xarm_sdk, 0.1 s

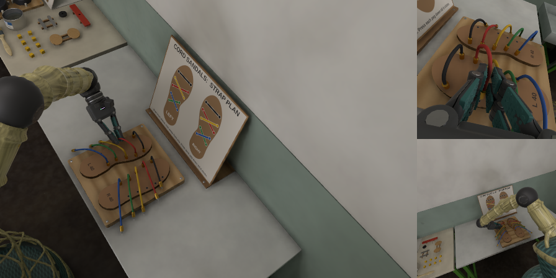R 672 44 90, 8 -76 -65, -99 -10 0, 10. Base. Camera 456 -715 1206, 37 43 -82, 83 -55 8
arm.set_servo_cartesian([672.5, 44.5, 90.3, -179.8, -49.6, -84.3])
arm.set_gripper_position(78)
base.move(0.0, 0.0, 0.0)

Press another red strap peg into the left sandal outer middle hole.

arm.set_servo_cartesian([672.6, 43.6, 82.1, -179.8, -49.6, -84.3])
arm.set_gripper_position(3)
